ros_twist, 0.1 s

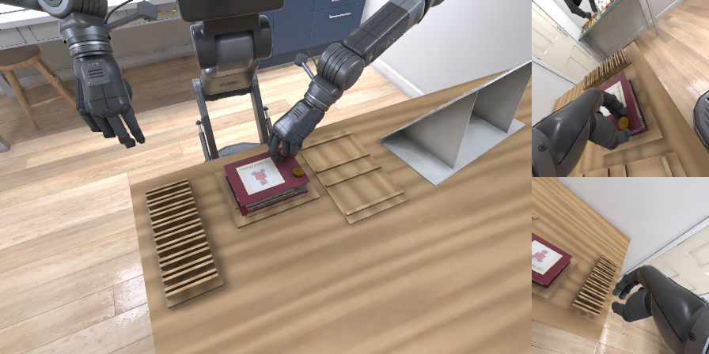R 422 -289 197, 0 0 -100, 100 1 0, 10, tips 15 34 124, 24 59 125, 7 59 125, -10 40 66, -22 39 60. L 433 16 61, 0 -1 -100, -24 97 -1, 27, tips 15 -26 124, 24 -68 125, 6 -68 125, -10 -40 62, -21 -39 57. Base. Camera 863 -176 556, -59 19 -79, 31 95 0

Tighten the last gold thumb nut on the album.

right_twist: {linear: {x: 0.000, y: 0.000, z: 0.000}, angular: {x: 0.00, y: 0.00, z: 0.00}}
right_gripper: {position: 0.010}
right_thumb: {thumb_x: 0.000, thumb_y: 0.000, thumb_z: 0.000}
right_index: {index_x: 0.000, index_y: 0.000, index_z: 0.000}
right_middle: {middle_x: 0.000, middle_y: 0.000, middle_z: 0.000}
right_ring: {ring_x: 0.000, ring_y: 0.000, ring_z: 0.000}
right_little: {little_x: 0.000, little_y: 0.000, little_z: 0.000}
left_twist: {linear: {x: -0.004, y: 0.001, z: -0.004}, angular: {x: -0.02, y: -0.02, z: 1.09}}
left_gripper: {position: 0.027}
left_thumb: {thumb_x: 0.000, thumb_y: 0.000, thumb_z: 0.000}
left_index: {index_x: 0.000, index_y: 0.000, index_z: 0.000}
left_middle: {middle_x: 0.010, middle_y: -0.009, middle_z: 0.000}
left_ring: {ring_x: 0.000, ring_y: 0.000, ring_z: 0.000}
left_little: {little_x: 0.000, little_y: 0.000, little_z: 0.000}
cmd_vel: {linear: {x: 0.000, y: 0.000}, angular: {z: 0.00}}
